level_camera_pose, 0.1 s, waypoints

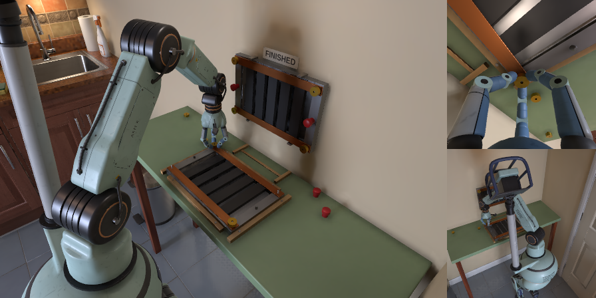R -44 632 893, 0 100 0, -91 0 42, 20, tips 0 -17 146, 17 7 146, -15 11 146. Base. Camera 677, -1 59 80, 100 2 0
R489658473500600500409500542020t500500500i500500500m500500500 B500500500

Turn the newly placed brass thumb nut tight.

R489658473500600500442500581006t500512494i484493491m516489491
